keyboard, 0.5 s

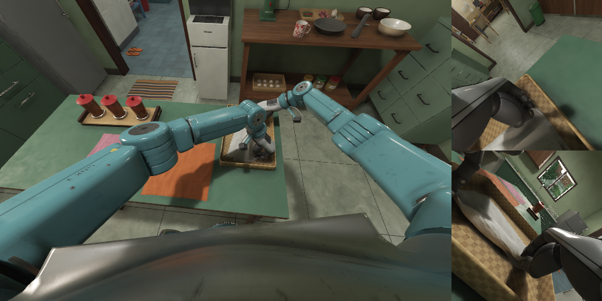R 147 542 488, -23 97 12, -97 -24 10, 0, tips 16 44 122, 21 58 125, 5 59 124. L 126 541 294, -24 97 3, -96 -24 12, 0, tips 15 -44 122, 23 -55 125, 4 -55 124. Base. Camera 1348, 0 86 51, 100 0 0

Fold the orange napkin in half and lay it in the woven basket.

R> z26 thumb -1 -20 4 index 0 13 3 middle -1 7 2 L> z28 thumb -1 20 4 index 1 -16 2 middle 0 -10 1
